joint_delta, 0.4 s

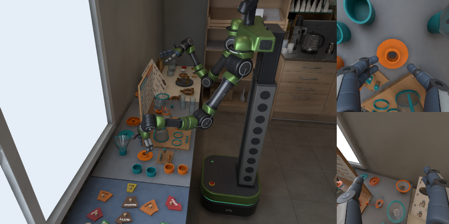R joints 23 22 127 82 -103 71, 596 -219 398, 85 40 -34, 42 -91 0, 126, tips 0 -75 146, 12 74 147, -12 74 147. L joints 33 29 79 39 -96 111, 596 470 72, 0 0 -100, 71 -70 0, 62, tips 0 40 145, 12 -39 147, -12 -39 147. Torso joints 573. Base. Camera 248 1663 1075, 14 -84 -52, -99 -16 -1

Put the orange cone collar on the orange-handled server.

R500500499500500500500t500500500i500500500 L500499494500506495499t500498500i500502500m500502500 B500500500
